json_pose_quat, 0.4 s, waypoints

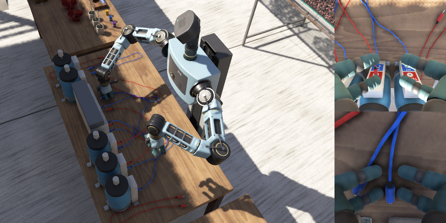R 433 -319 -6, 0 0 -100, -10 100 0, 19, tips 19 -18 108, 19 17 108, -19 17 108, -19 -18 108. L 382 289 243, 0 0 -100, 0 100 0, 26, tips 19 21 109, 19 -21 109, -19 -21 109, -19 21 109. Base. Camera 748 1001 1626, -30 -52 -80, -89 45 5
{"right": {"position": [0.433, -0.319, -0.006], "rotation": [0.002, 0.049, -0.999, 0.000], "gripper": 0.019, "thumb": [0.019, -0.018, 0.108], "index": [0.019, 0.017, 0.108], "middle": [-0.019, 0.017, 0.108], "ring": [-0.019, -0.018, 0.108]}, "left": {"position": [0.382, 0.289, 0.243], "rotation": [0.000, 0.001, 1.000, -0.001], "gripper": 0.026, "thumb": [0.019, 0.021, 0.109], "index": [0.019, -0.021, 0.109], "middle": [-0.019, -0.021, 0.109], "ring": [-0.019, 0.021, 0.109]}, "base": [0.000, 0.000, 0.000]}

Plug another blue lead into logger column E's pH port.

{"right": {"position": [0.433, -0.319, -0.011], "rotation": [0.001, 0.050, -0.999, 0.001], "gripper": 0.021, "thumb": [0.019, -0.019, 0.109], "index": [0.019, 0.019, 0.109], "middle": [-0.019, 0.020, 0.110], "ring": [-0.019, -0.019, 0.109]}, "left": {"rotation": [0.002, 0.001, 1.000, -0.002], "gripper": 0.027, "index": [0.019, -0.022, 0.109], "middle": [-0.019, -0.022, 0.109], "ring": [-0.019, 0.022, 0.109]}}
